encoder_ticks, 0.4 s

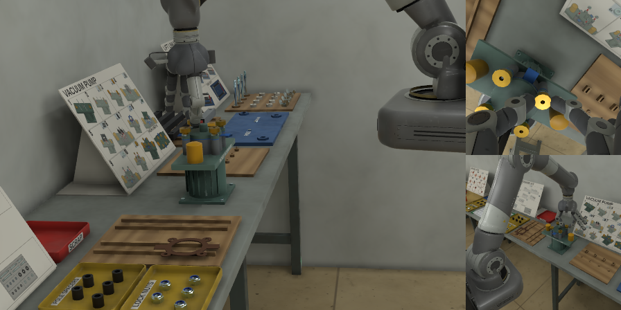R joints -12 28 3 96 -19 65 45, 606 138 186, 0 0 -100, 67 -74 0, 21, tips 0 -24 175, 30 115 165, 0 20 178, -30 109 169. Torso joints 724. Base. Camera -161 1557 541, 41 -87 -27, -91 -41 -6
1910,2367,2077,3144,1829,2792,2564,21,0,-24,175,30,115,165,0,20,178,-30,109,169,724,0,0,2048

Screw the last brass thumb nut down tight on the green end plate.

1816,2366,1958,3149,1897,2788,3061,6,0,-22,175,30,116,165,0,16,176,-30,115,165,724,0,0,2048
